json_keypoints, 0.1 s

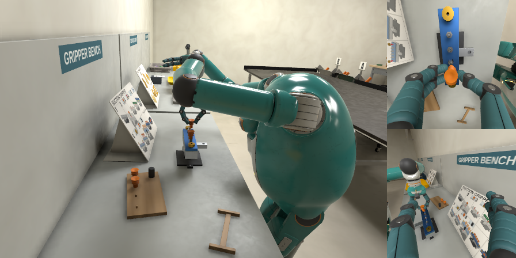R 523 -285 379, 24 96 -13, 97 -24 3, 126, tips 0 -75 146, 12 74 147, -12 74 147. L 396 -21 189, 1 2 -100, -99 -16 -1, 16, tips 0 18 144, 12 -15 147, -12 -16 146. Base. Camera 222 1000 536, 15 -93 -35, -98 -18 5
{"right": {"points": [494.3, -400.6, 393.9, 452.3, -267.7, 376.1, 594.1, -302.6, 381.1], "thumb": [0.0, -74.9, 145.6], "index": [11.5, 73.6, 146.7], "middle": [-11.5, 73.6, 146.7]}, "left": {"points": [394.3, -22.6, 309.1, 377.7, -23.5, 188.9, 413.4, -17.7, 189.4], "thumb": [0.0, 17.7, 144.5], "index": [11.5, -14.9, 146.5], "middle": [-11.5, -16.3, 146.3]}, "base": [0.0, 0.0, 0.000]}

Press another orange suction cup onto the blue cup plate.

{"right": {"points": [494.2, -400.7, 394.0, 452.1, -267.8, 376.3, 593.9, -302.6, 381.3]}, "left": {"points": [395.4, -23.4, 306.1, 385.9, -22.2, 186.0, 407.1, -18.7, 186.3], "thumb": [0.0, 9.9, 141.7], "index": [11.5, -8.2, 144.4], "middle": [-11.5, -10.2, 144.4]}, "base": [-0.1, -0.1, 0.000]}
